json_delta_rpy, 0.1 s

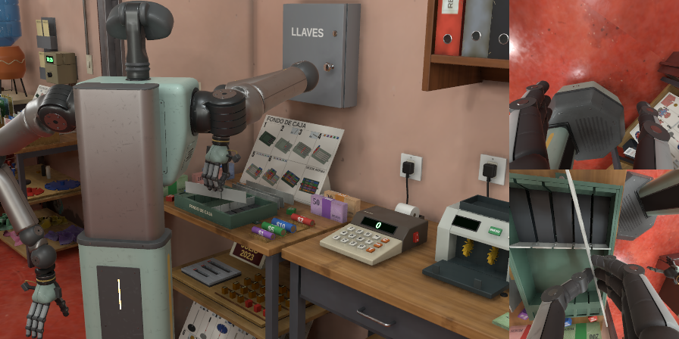R 417 -131 909, -7 9 -99, -84 53 10, 0, tips 0 -8 144, 23 3 143, 0 7 147, -23 9 148. L 134 371 508, 0 0 -100, 97 -25 0, 126, tips 0 76 145, 23 -74 147, 0 -74 147, -23 -74 147. Base. Camera -1549 -560 1518, 95 14 -26, 15 -99 0

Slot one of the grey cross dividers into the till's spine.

{"right": {"position": {"x": 0.2, "y": -0.3, "z": -3.3}, "rotation": {"roll": -0.1, "pitch": 0.0, "yaw": -3.3}}}
